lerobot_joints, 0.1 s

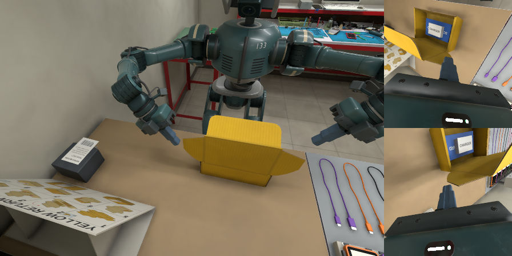R joints 93 41 -82 72 -62 82 -148, 558 -166 178, 0 56 -83, 0 83 56, 0. L joints 103 52 -86 81 -58 90 -146, 507 230 233, -1 -51 -86, -1 86 -51, 0. Torso joints 305. Base. Camera 901 -9 606, -68 -20 -71, -26 97 -2
{"right_j1.pos": 93.0, "right_j2.pos": 41.3, "right_j3.pos": -81.9, "right_j4.pos": 72.4, "right_j5.pos": -61.8, "right_j6.pos": 82.1, "right_j7.pos": -148.2, "right_grip.pos": 0, "left_j1.pos": 103.5, "left_j2.pos": 52.5, "left_j3.pos": -86.0, "left_j4.pos": 81.4, "left_j5.pos": -57.7, "left_j6.pos": 89.6, "left_j7.pos": -145.9, "left_grip.pos": 0, "t1.pos": 304.9, "forward.pos": 0.0, "left.pos": 0.0, "turn_left.pos": 0.0}

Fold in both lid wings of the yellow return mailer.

{"right_j1.pos": 93.0, "right_j2.pos": 41.3, "right_j3.pos": -81.9, "right_j4.pos": 72.3, "right_j5.pos": -61.7, "right_j6.pos": 82.1, "right_j7.pos": -148.3, "right_grip.pos": 0, "left_j1.pos": 97.9, "left_j2.pos": 50.1, "left_j3.pos": -85.8, "left_j4.pos": 73.6, "left_j5.pos": -57.7, "left_j6.pos": 87.0, "left_j7.pos": -153.5, "left_grip.pos": 0, "t1.pos": 304.8, "forward.pos": 0.0, "left.pos": 0.1, "turn_left.pos": 0.0}
